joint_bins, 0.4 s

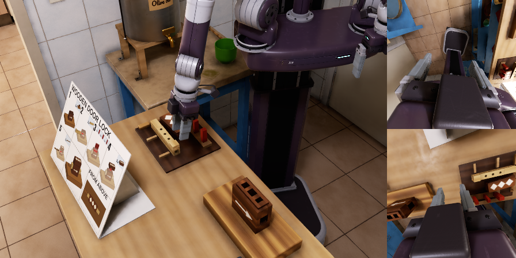R joints 53 4 61 98 -26 7 44, 246 -458 203, 7 -19 -98, -95 -32 -1, 40. L joints -22 -4 13 138 0 33 23, 266 103 355, 0 0 -100, 0 -100 0, 94. Torso joints 913. Base. Camera 1125 -513 1012, -73 8 -67, 15 99 -5

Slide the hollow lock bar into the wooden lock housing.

126 90 199 82 82 147 233 108 128 127 127 128 128 131 128 255 126 128 128 128
